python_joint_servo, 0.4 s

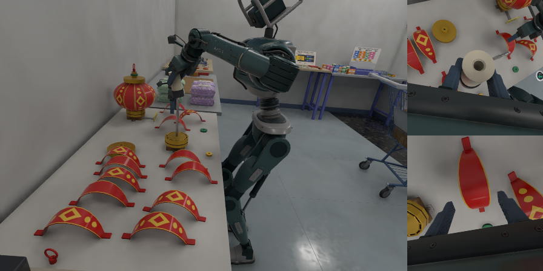R joints 98 25 -120 94 -84 63 67, 465 -103 882, 0 1 -100, -2 -100 -1, 76. L joints 110 80 -94 124 104 -63 9, 426 242 1119, 42 -46 -78, -61 -78 13, 40. Torso joints 419. Base. Camera 331 1190 1319, -3 -91 -41, -100 0 8
right.servo_j([1.707, 0.429, -2.091, 1.640, -1.466, 1.098, 1.177])
right.gripper.move(0.076)
left.servo_j([1.926, 1.404, -1.635, 2.170, 1.812, -1.098, 0.156])
left.gripper.move(0.040)
torso.move(0.419)
base.move(0.000, 0.000, 0.000)

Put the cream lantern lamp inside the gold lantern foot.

right.servo_j([1.707, 0.429, -2.091, 1.641, -1.468, 1.097, 1.178])
left.servo_j([1.964, 1.414, -1.694, 2.190, 1.928, -0.929, -0.196])
left.gripper.move(0.035)
